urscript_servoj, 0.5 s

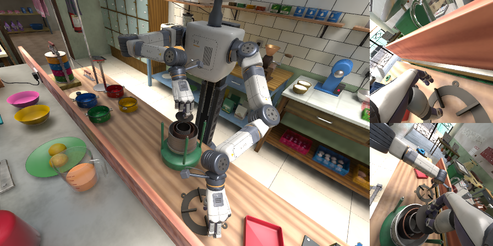R joints 88 8 -84 97 70 -64 33, 477 161 276, -1 0 -100, 51 86 0, 7, tips 16 36 124, 24 56 125, 6 60 124, -10 43 56, -22 42 51. L joints 49 40 -49 63 24 -69 67, 680 445 59, 0 0 -100, -69 -73 0, 68, tips 15 -5 125, 24 -88 126, 6 -88 125, -10 -40 66, -21 -39 60. Torso joints 711. Base. Camera 948 474 688, -65 -42 -64, -60 79 9
servoj([1.5330, 0.1454, -1.4701, 1.6895, 1.2218, -1.1097, 0.5692]) # right
rq_move(237) # right
set_thumb([0.016, 0.036, 0.124]) # right
set_index([0.024, 0.056, 0.125]) # right
set_middle([0.006, 0.060, 0.124]) # right
set_ring([-0.010, 0.043, 0.056]) # right
set_little([-0.022, 0.042, 0.051]) # right
servoj([0.8618, 0.7002, -0.8561, 1.0977, 0.4270, -1.2049, 1.1682]) # left
rq_move(74) # left
set_thumb([0.015, -0.005, 0.125]) # left
set_index([0.024, -0.088, 0.126]) # left
set_middle([0.006, -0.088, 0.125]) # left
set_ring([-0.010, -0.040, 0.066]) # left
set_little([-0.021, -0.039, 0.060]) # left
set_torso([0.711])
set_base([0.000, 0.000, 0.0000])

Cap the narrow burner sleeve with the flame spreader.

servoj([1.4626, 0.1487, -1.5161, 1.6925, 1.1475, -1.0674, 0.5827]) # right
rq_move(255) # right
set_thumb([0.018, 0.044, 0.121]) # right
set_index([0.023, 0.051, 0.123]) # right
set_middle([0.006, 0.057, 0.122]) # right
set_ring([-0.011, 0.042, 0.056]) # right
set_little([-0.021, 0.041, 0.051]) # right
servoj([0.8613, 0.7010, -0.8560, 1.0994, 0.4269, -1.2056, 1.1688]) # left
rq_move(73) # left
set_index([0.024, -0.089, 0.126]) # left
set_middle([0.006, -0.088, 0.126]) # left
set_base([0.000, 0.000, 0.0001])
